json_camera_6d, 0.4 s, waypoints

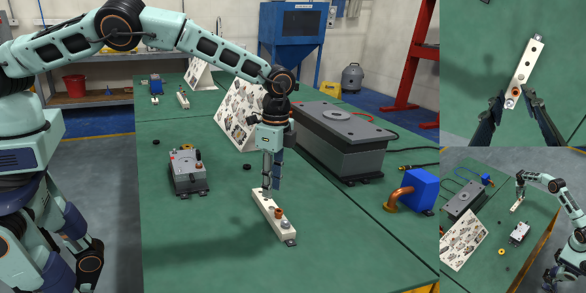R 139 106 784, 3 91 41, 59 -35 73, 38. Base. Camera 552, 0 -90 -43
{"arm": {"position": [0.139, 0.106, 0.784], "rotation": [-0.808, -0.222, 0.546, 0.588, -0.347, 0.730], "gripper": 0.038}, "base": [0.000, 0.000, 0.000]}

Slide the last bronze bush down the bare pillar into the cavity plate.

{"arm": {"position": [0.159, 0.135, 0.780], "rotation": [-0.780, -0.220, 0.585, 0.624, -0.335, 0.706], "gripper": 0.038}, "base": [0.000, 0.000, 0.000]}
